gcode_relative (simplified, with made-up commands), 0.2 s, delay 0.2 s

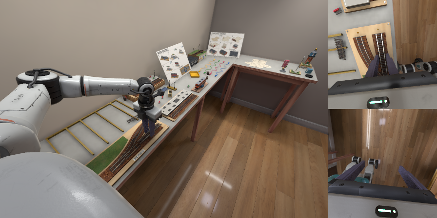R 345 -274 376, 0 0 -100, 0 -100 0, 128. L 455 384 41, 0 1 -100, 0 -100 -1, 27. Base. Head 37 39. Camera 139 52 555, 62 47 -63, 60 -80 0

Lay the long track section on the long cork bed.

T2 G91 G1 X0.7 Y-0.2 Z-0.7 A0.0 B0.0 C0.3 S22.5
